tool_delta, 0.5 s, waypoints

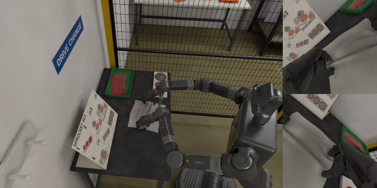R 69 1208 987, -2 100 0, -99 -2 14, 61, tips 14 1 125, 21 73 125, 4 80 126, -12 73 122, -28 70 109. L 39 1208 780, -1 100 0, 99 1 -14, 29, tips 16 -34 122, 21 -74 125, 4 -81 125, -13 -87 121, -27 -88 109. Base. Camera 2073, 1 75 67, 100 -1 0

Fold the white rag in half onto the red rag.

R500498502500500500461t502532497i500483496m500490498r500497500l500502500 L499501503500500500471t501482494i499521496m500521498r500524500l500524500 B500500500
